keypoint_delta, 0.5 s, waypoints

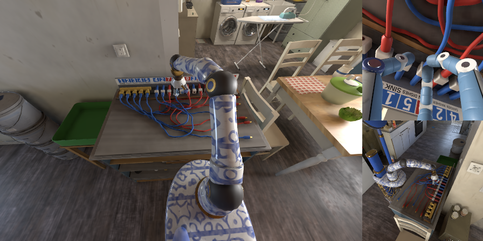R -14 554 665, 2 97 25, -100 2 0, 16, tips 0 -22 146, 14 8 143, -2 10 140. Base. Head -4 53. Camera 650, 0 80 60, 100 0 0

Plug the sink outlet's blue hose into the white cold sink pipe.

R621475451526501485493500507t500497501i508504504m480503507 B500500500
